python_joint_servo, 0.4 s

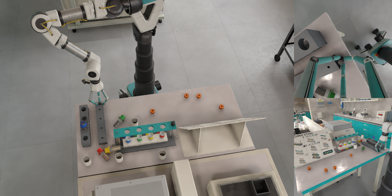R joints 45 100 -105 139 33 -47 -41, 239 -433 17, 12 -3 -99, -24 97 -6, 16, tips 0 -17 199, 8 5 197, -14 9 199. Torso joints 492. Base. Camera 1296 -630 1624, -50 25 -83, 44 90 1
arm.servo_j([0.780, 1.744, -1.825, 2.420, 0.570, -0.828, -0.719])
arm.gripper.move(0.016)
arm.move_thumb(0.000, -0.017, 0.199)
arm.move_index(0.008, 0.005, 0.197)
arm.move_middle(-0.014, 0.009, 0.199)
torso.move(0.492)
base.move(0.000, 0.000, 0.000)

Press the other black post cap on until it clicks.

arm.servo_j([0.778, 1.700, -1.820, 2.461, 0.537, -0.896, -0.654])
arm.gripper.move(0.002)
arm.move_thumb(0.000, -0.014, 0.198)
arm.move_index(0.009, 0.005, 0.197)
arm.move_middle(-0.012, 0.003, 0.197)
